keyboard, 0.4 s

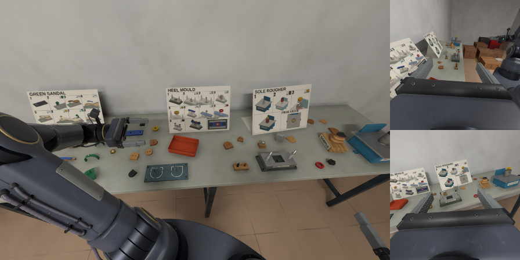R 484 416 83, 17 10 98, 98 5 -17, 110. L -199 389 384, 99 7 14, 13 1 -99, 108. Base. Camera 710, 0 71 71, 100 0 0

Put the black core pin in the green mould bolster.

L> d51 f10 w81 i4 q9 j1 x69
